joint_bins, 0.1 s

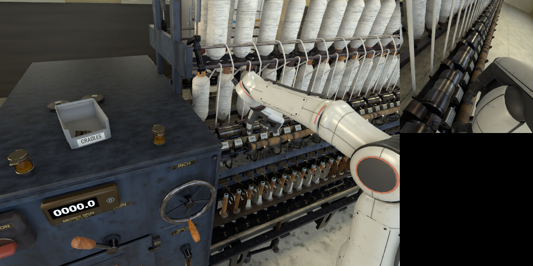R joints 44 7 91 -65 87 79, 381 -500 1192, 18 -18 -97, -70 -71 0, 27, tips 21 33 177, 21 101 179, 9 61 105, -14 57 93, -30 56 85. Torso joints 515. Camera 335 329 1692, 29 -78 -55, -93 -37 4

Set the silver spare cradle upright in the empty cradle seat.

128 122 128 127 133 122 49 128 128 128 128 128 128 128 128 128 128 128 128 128 128 128 128
